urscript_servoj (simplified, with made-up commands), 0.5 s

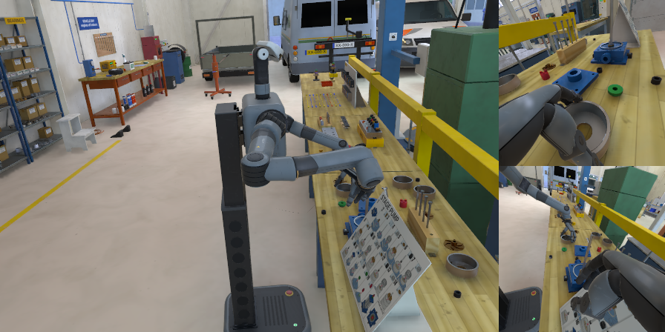R joints -39 75 35 118 123 -78 -36, 332 -381 283, -32 27 -91, 64 77 0, 24, tips 17 27 124, 25 67 124, 6 67 125, -13 40 66. L joints 21 53 -43 87 99 -53 -37, 478 204 33, -34 -25 -91, -60 80 1, 96, tips 17 16 120, 29 -109 122, 6 -108 124, -18 -107 121. Torso joints 799. Base. Camera -37 -1557 933, 0 92 -38, 100 -3 -7
right: servoj([-0.6828, 1.3166, 0.6176, 2.0675, 2.1551, -1.3632, -0.6358])
right: rq_move(191)
right: set_thumb([0.017, 0.027, 0.124])
right: set_index([0.025, 0.067, 0.124])
right: set_middle([0.006, 0.067, 0.125])
right: set_ring([-0.013, 0.040, 0.066])
left: servoj([0.3730, 0.9195, -0.7460, 1.5219, 1.7352, -0.9336, -0.6373])
left: rq_move(0)
left: set_thumb([0.017, 0.016, 0.120])
left: set_index([0.029, -0.109, 0.122])
left: set_middle([0.006, -0.108, 0.124])
left: set_ring([-0.018, -0.107, 0.121])
set_torso([0.799])
set_base([0.000, 0.000, 0.0000])

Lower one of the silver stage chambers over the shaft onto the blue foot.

right: servoj([-0.6819, 1.3172, 0.6166, 2.0668, 2.1553, -1.3631, -0.6359])
right: rq_move(190)
right: set_thumb([0.017, 0.026, 0.124])
right: set_index([0.025, 0.068, 0.124])
right: set_middle([0.006, 0.068, 0.124])
right: set_ring([-0.013, 0.040, 0.067])
left: servoj([0.3741, 0.9214, -0.7453, 1.5256, 1.7348, -0.9348, -0.6332])
left: rq_move(21)
left: set_thumb([0.017, 0.005, 0.124])
left: set_index([0.029, -0.100, 0.125])
left: set_middle([0.006, -0.102, 0.124])
left: set_ring([-0.018, -0.101, 0.121])
set_base([0.000, 0.000, -0.0001])
